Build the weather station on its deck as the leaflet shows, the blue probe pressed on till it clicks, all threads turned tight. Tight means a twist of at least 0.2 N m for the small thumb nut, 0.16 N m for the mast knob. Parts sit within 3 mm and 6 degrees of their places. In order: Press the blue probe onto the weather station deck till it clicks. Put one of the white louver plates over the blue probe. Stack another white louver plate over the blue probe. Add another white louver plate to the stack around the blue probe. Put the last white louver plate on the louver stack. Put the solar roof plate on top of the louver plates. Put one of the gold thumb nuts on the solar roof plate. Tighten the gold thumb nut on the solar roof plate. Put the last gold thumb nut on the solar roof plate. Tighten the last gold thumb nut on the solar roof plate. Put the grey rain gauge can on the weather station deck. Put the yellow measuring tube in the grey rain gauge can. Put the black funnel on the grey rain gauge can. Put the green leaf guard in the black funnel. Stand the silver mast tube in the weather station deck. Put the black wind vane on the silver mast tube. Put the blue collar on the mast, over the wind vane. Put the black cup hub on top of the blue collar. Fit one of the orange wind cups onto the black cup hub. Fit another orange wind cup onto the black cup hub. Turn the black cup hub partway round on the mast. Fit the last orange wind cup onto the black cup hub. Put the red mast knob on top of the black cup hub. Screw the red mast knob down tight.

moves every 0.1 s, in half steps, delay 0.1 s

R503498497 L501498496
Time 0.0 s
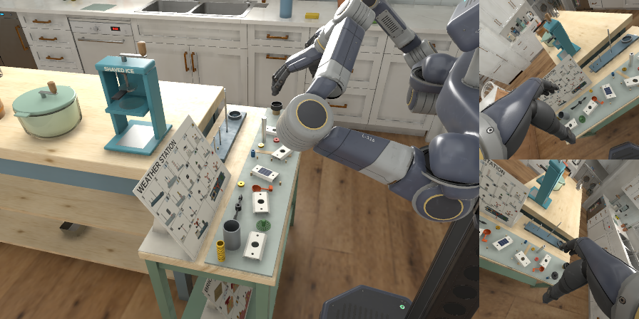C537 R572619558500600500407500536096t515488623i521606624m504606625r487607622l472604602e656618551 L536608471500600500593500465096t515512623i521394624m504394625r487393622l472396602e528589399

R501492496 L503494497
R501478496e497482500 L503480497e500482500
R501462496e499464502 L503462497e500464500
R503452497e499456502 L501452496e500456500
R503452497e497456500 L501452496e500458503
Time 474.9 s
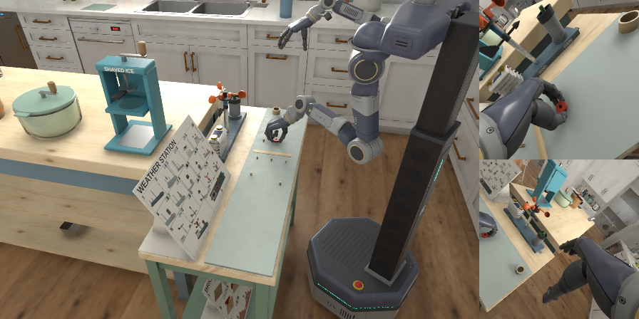C537 R559644654483598497403483481096t515488623i521606624m504606625r487607622l472604602e663627655 L536719577500600500590500457019t515469624i523434625m506436625r490460561l479460555e604679501

L497498497r500499497l500499498
hold
hold
Lr500499499l500499498
hold
L501500498
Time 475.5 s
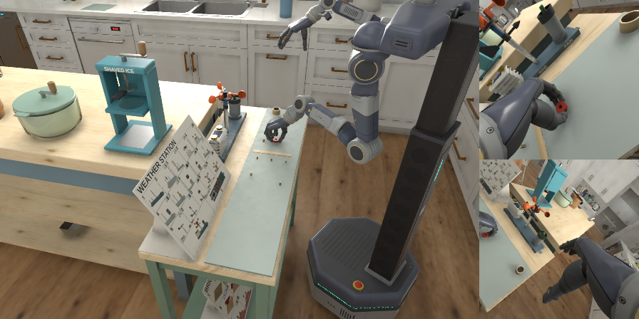C537 R559644654483598497403483481096t515488623i521606624m504606625r487607622l472604602e663627655 L535718577500600500590500457019t515469624i523434625m506436625r490459557l478458551e604679501

L498482499r499499499
L491452498500498500500
L480424499500496500500
L469410499500494500500
L460406500500492500500
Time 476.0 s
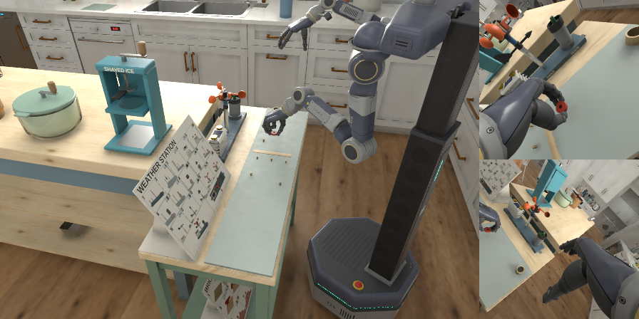C537 R559644654483598497403483481096t515488623i521606624m504606625r487607622l472604602e663627655 L532707577500600500591500459019t515469624i523434625m506436625r490458556l478458551e599680503

L457404500500492500500
L457404500500492500500e397488533
L460404500500492500500
L459404499500492500500
L457402500500492500500
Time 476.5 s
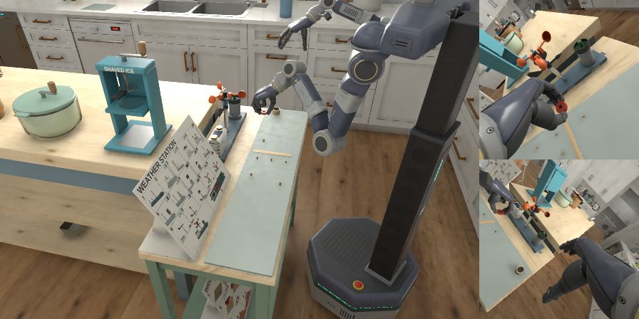C537 R559644654483598497403483481096t515488623i521606624m504606625r487607622l472604602e663627655 L521681578500600500594501466019t515469624i523434625m506436625r490458556l478458551e575678511

L457404500500492500500
L459404502500492500500
L451414505500490500500
L437430517500490500500
L424458530500492500500
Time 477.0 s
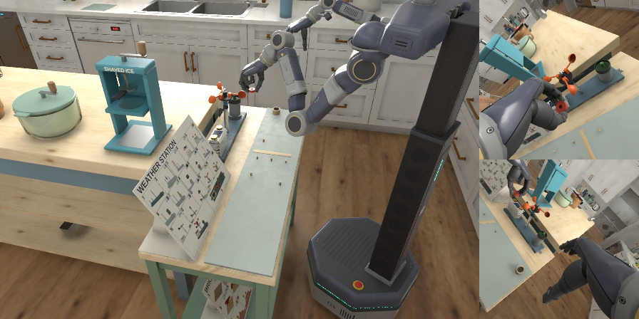C537 R559644654483598497403483481096t515488623i521606624m504606625r487607622l472604602e663627655 L507656579500600500597500474019t515469624i523434625m506436625r490458556l478458551e551665523

L415490540500492500500e459456523
L413510546500492500500
L413514546502492501500
L429518536502494501500
L453526523
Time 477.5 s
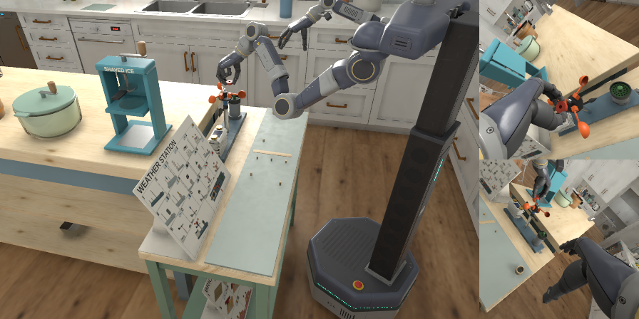C537 R559644654483598497403483481096t515488623i521606624m504606625r487607622l472604602e663627655 L484655591501600500598499481019t515469624i523434625m506436625r490458556l478458551e540653532

L477524512
L495514503
hold
L503500497500498503500
hold
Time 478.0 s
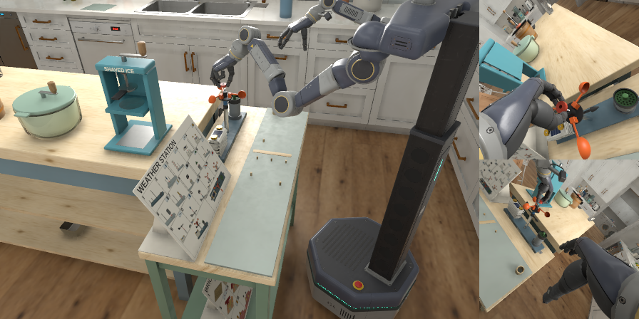C537 R559644654483598497403483481096t515488623i521606624m504606625r487607622l472604602e663627655 L480658594500600500598500482019t515469624i523434625m506436625r490458556l478458551e539651533

hold
L504502498499500504500
L505504497496500507500
L505502497
hold
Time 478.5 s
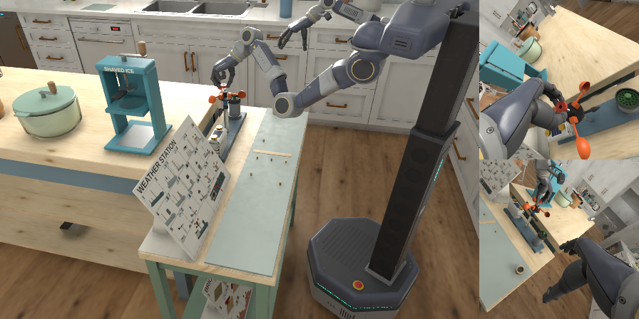C537 R559644654483598497403483481096t515488623i521606624m504606625r487607622l472604602e663627655 L480659594497600498598503483019t515469624i523434625m506436625r490458556l478458551e540652533

hold
hold
L504502498
L506502500
L506502500
L503502500
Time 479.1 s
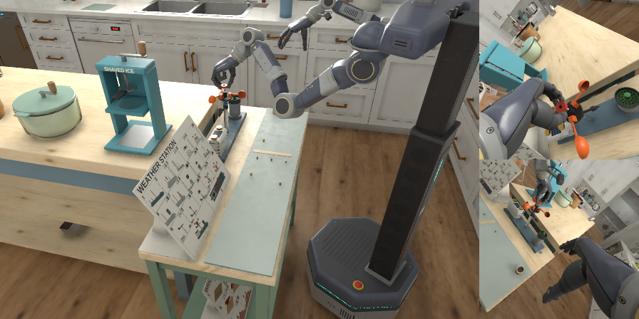C537 R559644654483598497403483481096t515488623i521606624m504606625r487607622l472604602e663627655 L481660594496600498598503483019t515469624i523434625m506436625r490458556l478458551e541653532

L501504498
L501504498
L501504498
L501504498
L503506497
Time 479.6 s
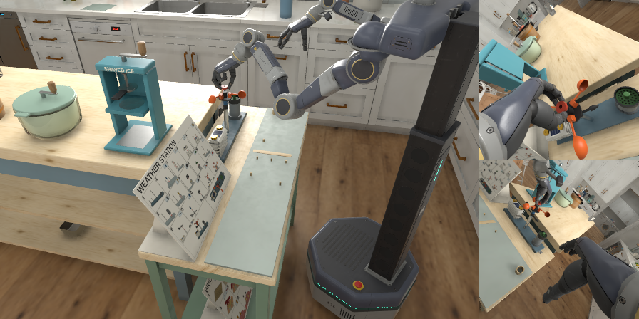C537 R559644654483598497403483481096t515488623i521606624m504606625r487607622l472604602e663627655 L481661594497600498598503483019t515469624i523434625m506436625r490458556l478458551e541653532

L503508497
L500506497
L500502497
hold
hold
L500500497502524501500
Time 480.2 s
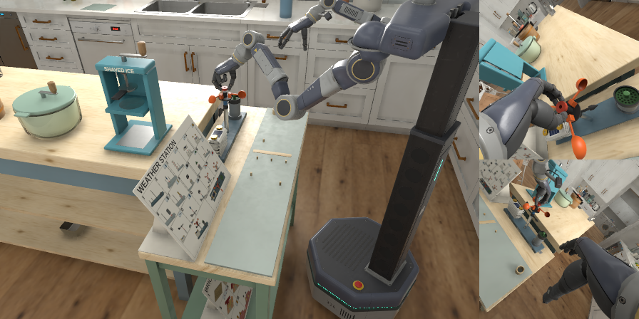C537 R559644654483598497403483481096t515488623i521606624m504606625r487607622l472604602e663627655 L481662594496600498598503483019t515469624i523434625m506436625r490458556l478458551e542654532

L501500496502548501500
L501500496500568500500
L500500497500584500500e486500459
L498498496500590500500
L498498496501590498500
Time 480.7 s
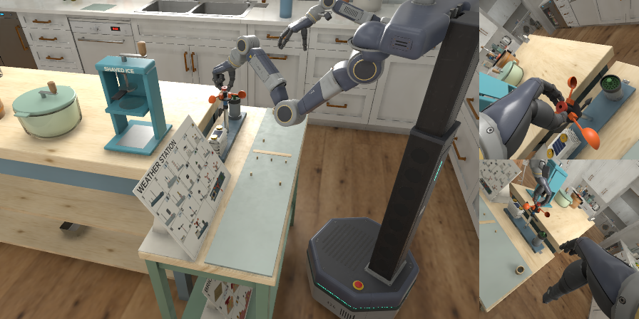C537 R559644654483598497403483481096t515488623i521606624m504606625r487607622l472604602e663627655 L481662594496600500579503439019t516469624i523434625m506436625r490458556l478458551e540656524

L498500496503590500500
L500500497503590500500
L498498499500590500500
L498498499500586500500t499484495i500509498m500508497r500499500
L501498498503554500500
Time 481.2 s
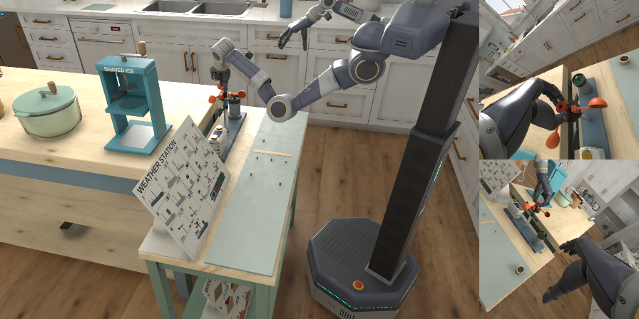C537 R559644654483598497403483481096t515488623i521606624m504606625r487607622l472604602e663627655 L480662594498600503506503400019t516469624i523434625m506436625r490458556l478458551e532647522

L501498498
hold
hold
L500498500496500499500t500488496i499507498m499506497
L499498502491498498500t500496499i500502499m500502499
